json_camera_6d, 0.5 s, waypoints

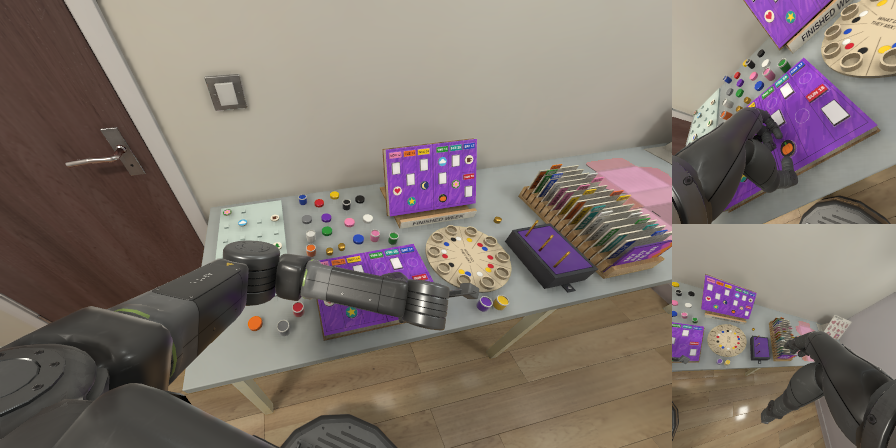R 426 -71 146, 1 69 73, 34 -68 64, 96, tips 15 -12 123, 21 106 124, 4 106 125, -13 107 122, -28 104 102. L 142 196 658, 1 71 70, 20 68 -70, 18, tips 17 -24 106, 17 -70 108, 6 -43 74, -10 -40 66, -21 -39 59. Base. Head 20 46. Camera 643, -1 -69 -72
{"right": {"position": [0.426, -0.071, 0.146], "rotation": [-0.939, -0.244, 0.243, 0.344, -0.684, 0.643], "gripper": 0.096, "thumb": [0.015, -0.012, 0.123], "index": [0.021, 0.106, 0.124], "middle": [0.004, 0.106, 0.125], "ring": [-0.013, 0.107, 0.122], "little": [-0.028, 0.104, 0.102]}, "left": {"position": [0.142, 0.196, 0.658], "rotation": [0.979, -0.153, 0.136, 0.205, 0.683, -0.701], "gripper": 0.018, "thumb": [0.017, -0.024, 0.106], "index": [0.017, -0.070, 0.108], "middle": [0.006, -0.043, 0.074], "ring": [-0.010, -0.040, 0.066], "little": [-0.021, -0.039, 0.059]}, "base": [0.000, 0.000, 0.000], "head": [0.354, 0.795]}

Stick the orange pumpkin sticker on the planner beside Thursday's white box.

{"right": {"position": [0.426, -0.071, 0.146], "rotation": [-0.939, -0.244, 0.243, 0.344, -0.684, 0.643], "gripper": 0.096, "thumb": [0.015, -0.012, 0.123], "index": [0.021, 0.106, 0.124], "middle": [0.004, 0.106, 0.125], "ring": [-0.013, 0.107, 0.122], "little": [-0.028, 0.104, 0.102]}, "left": {"position": [0.147, 0.216, 0.648], "rotation": [0.979, -0.150, 0.140, 0.204, 0.648, -0.734], "gripper": 0.018, "thumb": [0.017, -0.024, 0.107], "index": [0.017, -0.070, 0.108], "middle": [0.006, -0.043, 0.074], "ring": [-0.010, -0.040, 0.065], "little": [-0.021, -0.039, 0.060]}, "base": [0.000, 0.000, 0.000], "head": [0.354, 0.795]}
